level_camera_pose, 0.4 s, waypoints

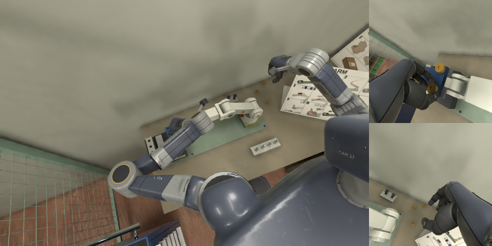R 306 702 511, 0 100 1, -18 -1 98, 19, tips 14 23 124, 15 71 126, 7 43 74, -9 40 66, -22 39 59. L -113 785 306, 0 100 0, 93 0 -38, 15, tips 16 -31 124, 21 -63 125, 0 -58 123, -10 -40 62, -21 -40 56. Base. Camera 1065, -12 91 40, 99 13 0
R577675378500600501482499598019t500500500i500500500m500500500r500500500l500500500 L472696327500600500593500462015t500500500i500500500m500500500r500500500l500500500 B500500500

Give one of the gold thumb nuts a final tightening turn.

R576675378500600501482499598019m499500500l500500499 L471696326500600500570500429001t501470487i501518494m506510496r500499496l500500497
